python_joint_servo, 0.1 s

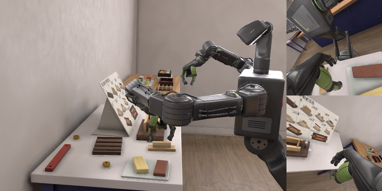R joints 120 80 -89 126 -99 92 -121, 401 -339 234, 1 3 -100, 97 -26 0, 22, tips 15 28 124, 24 65 126, 7 65 125, -10 40 66, -22 39 60. L joints 90 53 -87 97 126 -103 -94, 370 236 98, -5 7 -100, 82 57 0, 59, tips 15 -9 125, 24 -84 126, 6 -84 126, -10 -41 66, -21 -40 59. Torso joints 380. Base. Camera 3 1406 528, 35 -91 -21, -93 -36 2
right.servo_j([2.099, 1.393, -1.558, 2.193, -1.731, 1.599, -2.111])
right.gripper.move(0.022)
right.move_thumb(0.015, 0.028, 0.124)
right.move_index(0.024, 0.065, 0.126)
right.move_middle(0.007, 0.065, 0.125)
right.move_ring(-0.010, 0.040, 0.066)
right.move_little(-0.022, 0.039, 0.060)
left.servo_j([1.566, 0.919, -1.520, 1.690, 2.203, -1.789, -1.643])
left.gripper.move(0.059)
left.move_thumb(0.015, -0.009, 0.125)
left.move_index(0.024, -0.084, 0.126)
left.move_middle(0.006, -0.084, 0.126)
left.move_ring(-0.010, -0.041, 0.066)
left.move_little(-0.021, -0.040, 0.059)
torso.move(0.380)
base.move(0.000, 0.000, 0.000)

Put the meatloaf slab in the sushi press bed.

right.move_middle(0.007, 0.066, 0.125)
right.move_little(-0.021, 0.039, 0.060)
left.servo_j([1.518, 1.024, -1.501, 1.744, 2.105, -1.921, -1.978])
left.move_little(-0.022, -0.040, 0.059)
